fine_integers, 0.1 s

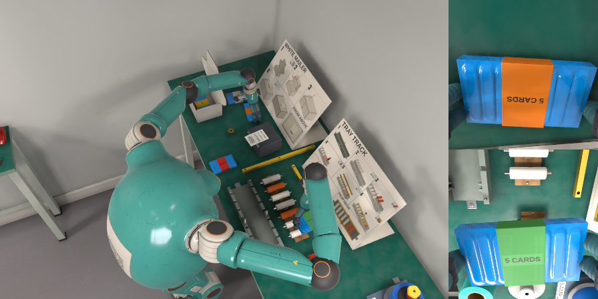R 387 -299 241, -2 -16 -99, 99 -15 0, 103, tips 0 -61 146, 12 59 147, -12 59 147. L 641 367 18, 16 -7 -99, 39 92 0, 106, tips 0 63 146, 12 -61 146, -12 -60 147. Base. Camera -226 -726 1614, 31 50 -81, 83 -56 -2
38690,-29881,24146,23036,19710,-1830,10273,0,-6055,14649,1152,5924,14665,-1151,5933,14715,64080,36708,1798,5878,29136,-529,10616,0,6301,14606,1152,-6058,14643,-1151,-5992,14661,0,0,0

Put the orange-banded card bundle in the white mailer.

38701,-29860,24157,23035,19711,-1836,8792,0,-4503,14780,1151,4591,14797,-1151,4639,14843,64103,36745,1696,5882,29125,-475,8861,0,4872,14853,1151,-5057,14865,-1152,-4871,14833,2,12,0
